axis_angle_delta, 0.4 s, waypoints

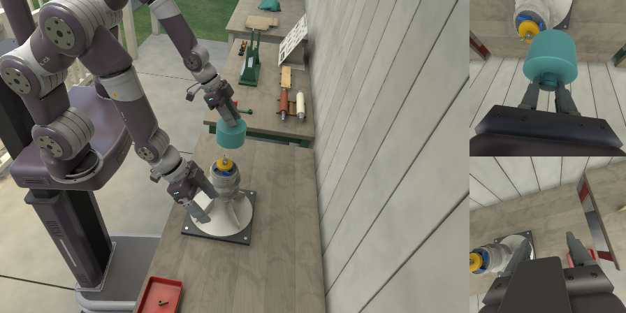R 410 -268 358, 59 -14 -79, -23 -97 0, 73. L 476 43 418, 55 -19 -81, 34 94 0, 33. Base. Camera 424 -764 988, 6 74 -67, 100 -1 8

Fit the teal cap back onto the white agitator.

right rotation: 0.15 -0.51 0.84 0.1
left position: -1.1 -6.0 -3.0; rotation: 0.01 -0.05 -1.00 7.9; gripper: 2.1
base: 0.0 0.0 0.0
